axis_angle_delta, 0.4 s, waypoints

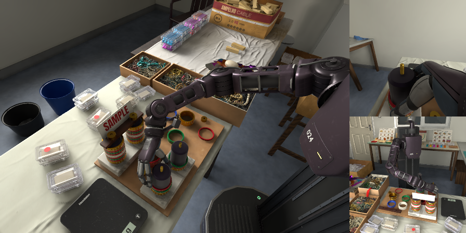R 521 35 109, -47 44 -77, 62 78 8, 79, tips 13 -6 104, 18 85 106, 4 85 105, -11 85 102, -23 85 87. Base. Camera 497 326 693, -1 -68 -73, -99 -7 8

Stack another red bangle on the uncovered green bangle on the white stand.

position: 1.5 -3.9 4.7; rotation: -0.64 -0.76 0.11 12.0; gripper: 7.8; thumb: 0.0 0.0 0.0; index: 0.0 0.0 0.0; middle: 0.0 0.0 0.0; ring: 0.0 0.0 0.0; little: 0.0 0.0 0.0
base: 0.0 0.0 0.0
